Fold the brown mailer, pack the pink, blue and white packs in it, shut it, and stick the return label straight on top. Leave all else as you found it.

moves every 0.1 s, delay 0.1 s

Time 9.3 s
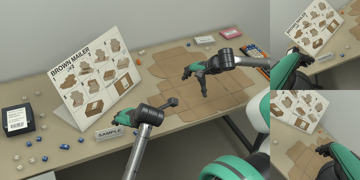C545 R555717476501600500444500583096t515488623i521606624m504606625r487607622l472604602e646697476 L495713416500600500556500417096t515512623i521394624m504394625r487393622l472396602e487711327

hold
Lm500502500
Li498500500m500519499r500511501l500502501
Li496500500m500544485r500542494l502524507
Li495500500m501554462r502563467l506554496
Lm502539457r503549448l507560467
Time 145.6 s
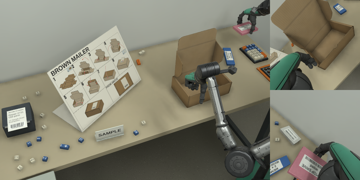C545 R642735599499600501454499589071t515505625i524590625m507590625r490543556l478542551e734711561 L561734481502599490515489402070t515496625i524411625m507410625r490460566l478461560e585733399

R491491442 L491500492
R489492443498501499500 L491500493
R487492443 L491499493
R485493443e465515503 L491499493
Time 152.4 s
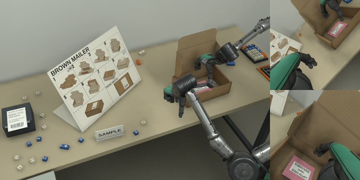C545 R575744524499600500459500591085t515496624i524596625m507596625r490540566l479540559e656685549 L539734463502599489515489402070t515496625i524411625m507410625r490460566l478461560e584728391

hold
hold
R520488493500502500500t500503500i500498500m500497500
R540477487500504500500i500499500m500498500
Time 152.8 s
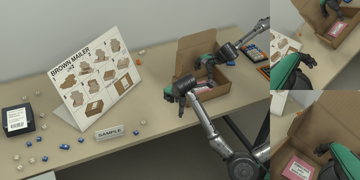C545 R578743523500600500460500592083t515497624i524596626m507596625r490540566l479540559e657685550 L539734463502599489515489402070t515496625i524411625m507410625r490460566l478461560e584728391

R552472489500505500500t500510501i499496500m500495500r500500498l500500499e522483518
R553473496500504499500t500501500i500499500m500499500r499500500l500500501e525471517
R552475505500505499500t500508500i500496500m500495500r500500499l500500499e531462517
R552478513500505498500t500498499i500499500m500501500r500500501l500500501e537462516
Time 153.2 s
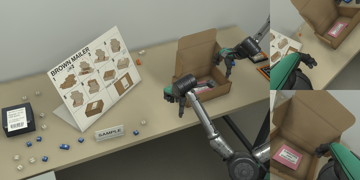C545 R599732521499600500466500594074t515504625i524593626m507592625r490540565l479540559e668674558 L539734463502599489515489402070t515496625i524411625m507410625r490460566l478461560e584728391

R550481523500505498500e545471518
R546484532500504499500i500501500m500502500e551484520
R541489540500504499500t500498500e556496519
R536492546500504499500e558502516
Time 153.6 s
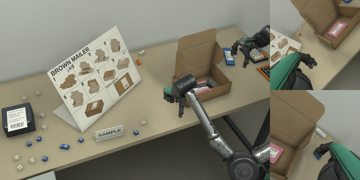C545 R616726531499600500471500596076t515502624i524592626m507593625r490540566l478539559e683667564 L539734463502599489515489402070t515496625i524411625m507410625r490460566l478461560e584728391

R530496551500504499500e557507512
R525498553500503499500e553510507
R520501555e547512503
R516505556501502500500e540514501
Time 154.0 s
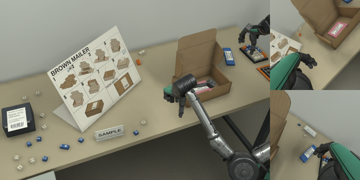C545 R628725556500600499475501597077t515501624i524592626m507593625r490540566l478539560e711671569 L539734463502599489515489402070t515496625i524411625m507410625r490460566l478461560e584728391

R509507557501502500500e530514501
R505510557500502500500
R500513557
R496513558501501500500
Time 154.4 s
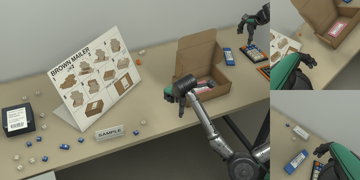C545 R631729579500600499478501597077t515501624i524593626m507593625r490540566l478539560e721676569 L539734463502599489515489402070t515496625i524411625m507410625r490460566l478461560e584728391

R493515556501501500500
R489517555501501501500
R485519553501501501500e481504503
R481520552501501501500e474502503
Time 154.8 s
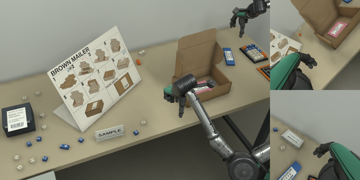C545 R628735600501600499479501598077t515501624i524593626m507593625r490540566l478539560e719678570 L539734463502599489515489402070t515496625i524411625m507410625r490460566l478461560e584728391

R476521550e468503502
R473523547
R470524545
R471523541
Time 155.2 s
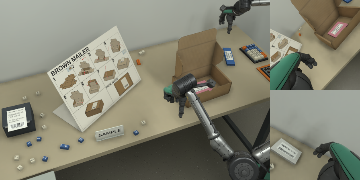C545 R617746623501600499479501598077t515501624i524593626m507593625r490540566l478539560e701681570 L539734463502599489515489402070t515496625i524411625m507410625r490460566l478461560e584728391

R480514525
R491505508
hold
hold
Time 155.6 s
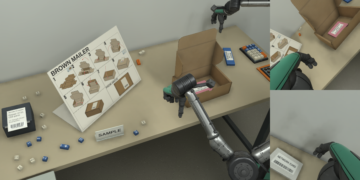C545 R612749630501600500479501598077t515501624i524593626m507593625r490540566l478539560e693684569 L539734463502599489515489402070t515496625i524411625m507410625r490460566l478461560e584728391

R499500499
hold
R498501500
R498501500
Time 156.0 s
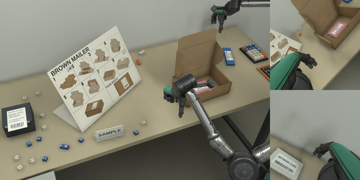C545 R611750629500600500479500598077t515501624i524593626m507593625r490540566l478539560e693684569 L539734463502599489515489402070t515496625i524411625m507410625r490460566l478461560e584728391

hold
hold
hold
R489512498
R479525497
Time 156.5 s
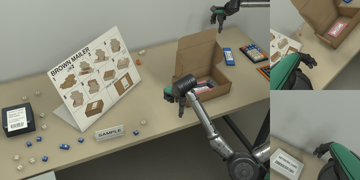C545 R611750629500600500479500598077t515501624i524593626m507593625r490540566l478539560e691685569 L539734463502599489515489402070t515496625i524411625m507410625r490460566l478461560e584728391

R478532496500501500500
R484531497500501501500e478514492
R492529498e485512494
R498526500
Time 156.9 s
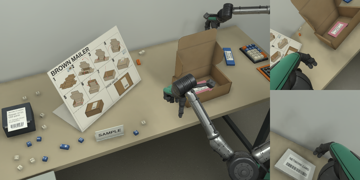C545 R603761628500600500480500598077t515501624i524593626m507593625r490540566l478539560e682691566 L539734463502599489515489402070t515496625i524411625m507410625r490460566l478461560e584728391

R501516500
R500507500
R500500500
hold
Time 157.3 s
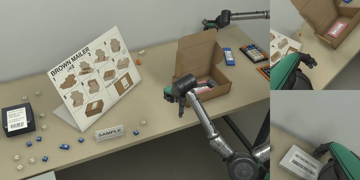C545 R603769628500600500480500598077t515501624i524593626m507593625r490540566l478539560e680694564 L539734463502599489515489402070t515496625i524411625m507410625r490460566l478461560e584728391

hold
R500502500
R500504500
R500506500
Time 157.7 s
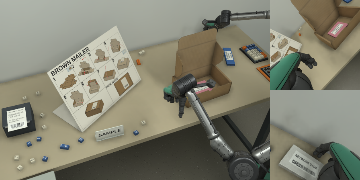C545 R603769628500600500480500598077t515501624i524593626m507593625r490540566l478539560e679695564 L539734463502599489515489402070t515496625i524411625m507410625r490460566l478461560e584728391

R500506500
R500500500
hold
Rm500500501
